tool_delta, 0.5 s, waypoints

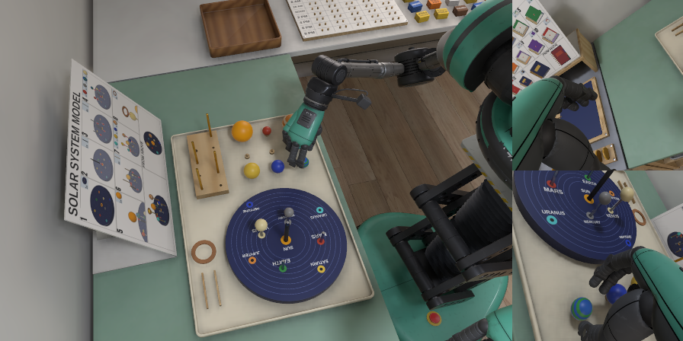R 107 851 598, 0 100 1, -56 1 -83, 42, tips 15 19 124, 24 75 125, 6 75 126, -10 41 66, -21 39 60. L 294 591 111, 0 100 0, 94 0 35, 96, tips 15 12 123, 21 -106 124, 4 -106 125, -12 -107 122, -28 -104 102. Base. Camera 911, -1 84 54, 100 2 0

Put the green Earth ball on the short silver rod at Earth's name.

R500500527500500500489t500506500i500494500m500494499r500500499l500500500 L500500500
